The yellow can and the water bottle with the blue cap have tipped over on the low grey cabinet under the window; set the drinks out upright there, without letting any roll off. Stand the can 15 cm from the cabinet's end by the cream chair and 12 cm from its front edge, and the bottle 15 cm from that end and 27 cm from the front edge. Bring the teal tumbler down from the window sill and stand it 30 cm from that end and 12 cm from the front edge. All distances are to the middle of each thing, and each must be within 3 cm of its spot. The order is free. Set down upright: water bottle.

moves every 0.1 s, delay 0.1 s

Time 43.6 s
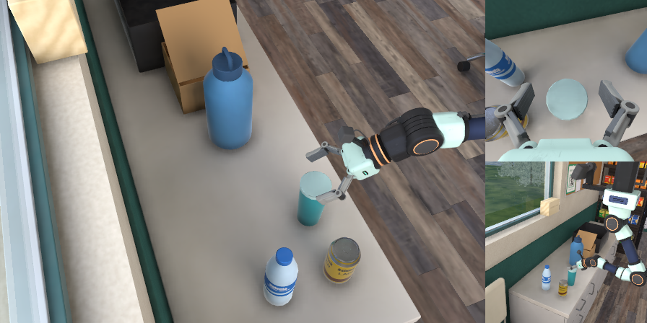C555 R539705381418557491488500599096e662665396

R500480500e500479500
R500480500e500479500
R500479500e500479500
R500481500e499479500
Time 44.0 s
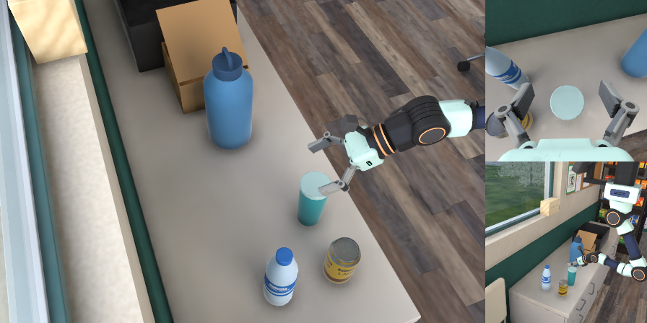C555 R539697381418557491488500599096e662656396

R500486500e499480500
R500492500e499487500
hold
hold
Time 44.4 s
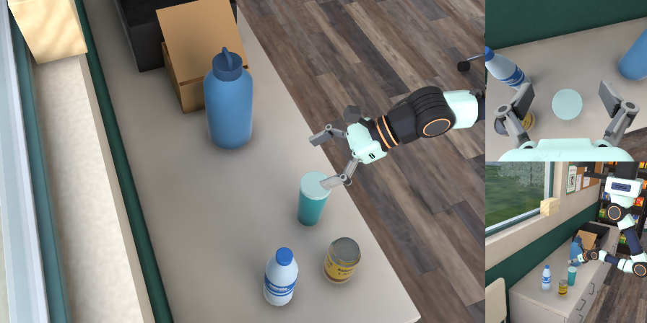C555 R539693381418557491488500599096e662650396

hold
hold
hold
hold
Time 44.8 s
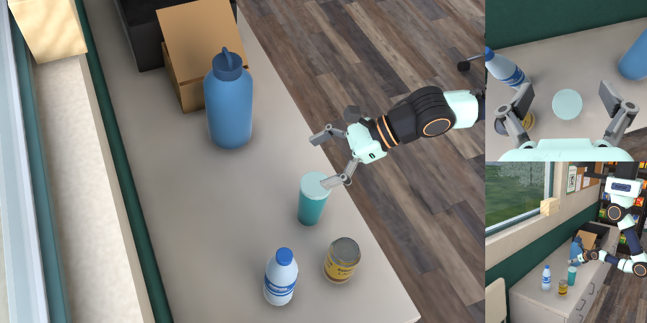C555 R539693381418557491488500599096e662650396

hold
hold
hold
hold
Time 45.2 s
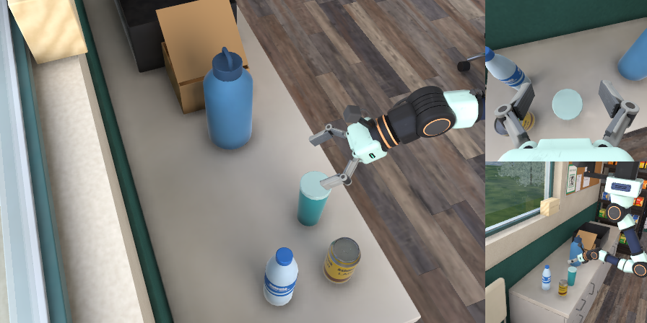C555 R539693381418557491488500599096e662650396

hold
hold
hold
hold
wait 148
done
